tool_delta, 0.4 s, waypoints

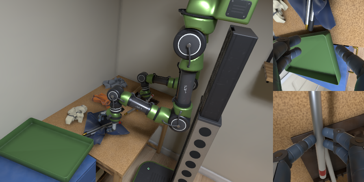R 145 853 1186, -16 98 11, -75 -19 64, 9, tips 0 -12 144, 12 14 146, -12 14 146. L -91 745 800, -42 88 24, 64 47 -61, 59, tips 0 39 145, 12 -38 147, -12 -38 147. Base. Camera 939, 7 52 85, 99 -13 0

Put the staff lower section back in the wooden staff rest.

R371569515497500483491t500516493i500484494m500485494 L500500500500500500501i500499500m500500500 B500500500
